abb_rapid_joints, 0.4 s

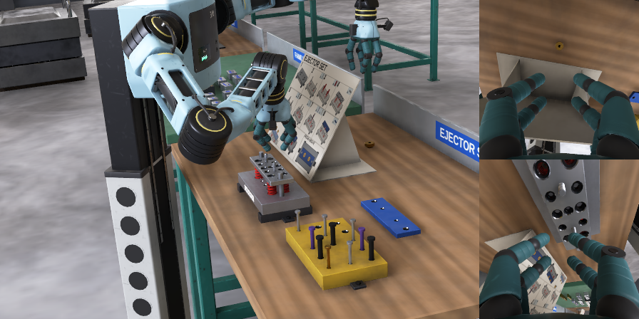R joints 43 40 -67 133 -115 87 70, 285 -23 970, -9 34 -94, -98 -22 1, 23, tips 19 -20 131, 19 19 131, -19 19 131, -19 -19 131. L joints 99 70 -96 98 -82 93 -22, 459 359 1070, -7 -5 -100, 65 -76 0, 36, tips 19 26 131, 19 -26 131, -19 -26 131, -19 26 131. Torso joints 778. Base. Camera 702 -1615 1521, -29 90 -34, 96 28 -8
T_ROB_R: MoveAbsJ [43.3,39.6,-66.5,133.4,-114.5,86.7,70.2], vmax, fine, tool0;
T_ROB_R: g_MoveTo 22.8;
T_ROB_R: Set_thumb [18.6,-19.6,130.6];
T_ROB_R: Set_index [18.6,19.4,130.9];
T_ROB_R: Set_middle [-18.6,19.2,131.0];
T_ROB_R: Set_ring [-18.6,-19.1,131.1];
T_ROB_L: MoveAbsJ [99.0,70.2,-96.5,97.8,-82.3,93.4,-21.8], vmax, fine, tool0;
T_ROB_L: g_MoveTo 35.6;
T_ROB_L: Set_thumb [18.8,25.9,130.9];
T_ROB_L: Set_index [18.6,-25.9,131.1];
T_ROB_L: Set_middle [-18.6,-25.7,131.1];
T_ROB_L: Set_ring [-18.6,26.0,131.1];
Set_torso [777.7];
Set_base [0.0,0.0,0.0];

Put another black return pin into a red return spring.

T_ROB_R: MoveAbsJ [41.3,59.8,-54.5,129.1,-101.9,79.9,57.7], vmax, fine, tool0;
T_ROB_R: g_MoveTo 22.9;
T_ROB_R: Set_thumb [18.6,-19.7,130.6];
T_ROB_R: Set_index [18.6,19.5,130.9];
T_ROB_R: Set_middle [-18.6,19.5,131.0];
T_ROB_R: Set_ring [-18.6,-19.4,131.2];
T_ROB_L: g_MoveTo 35.5;
T_ROB_L: Set_thumb [18.8,26.1,131.6];
T_ROB_L: Set_index [18.6,-26.2,131.5];
T_ROB_L: Set_middle [-18.6,-26.1,131.5];
T_ROB_L: Set_ring [-18.6,25.6,131.4];
Set_base [0.0,-0.1,0.0];
